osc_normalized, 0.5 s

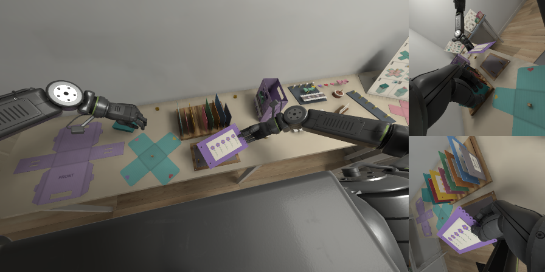R 355 -207 946, -22 97 -12, 49 0 -87, 0, tips 15 38 101, 19 48 103, 4 47 101, -10 55 102, -23 57 92. L 441 164 1004, 10 -14 -98, 16 98 -13, 11, tips 12 -27 105, 20 -51 106, 5 -51 105, -8 -34 55, -18 -33 50. Base. Head -12 60. Camera 118 -14 1422, 49 -10 -87, -20 -98 0

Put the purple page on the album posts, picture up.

[0.043, -0.151, -0.165, -0.145, 0.395, -0.375, 1.00, 0.000, 0.000, 0.000, 0.000, 0.000, 0.000, 0.000, 0.000, 0.000, 0.000, 0.000, 0.000, 0.000, 0.000, 0.000, 0.000, 0.000, 0.000, 0.000, 0.000, 0.000, 0.73, 0.000, 0.000, 0.000, 0.000, 0.000, 0.000, 0.000, 0.000, 0.000, 0.000, 0.000, 0.000, 0.000, 0.000, 0.000, 0.000, 0.000, 0.000, 0.000, 0.000]
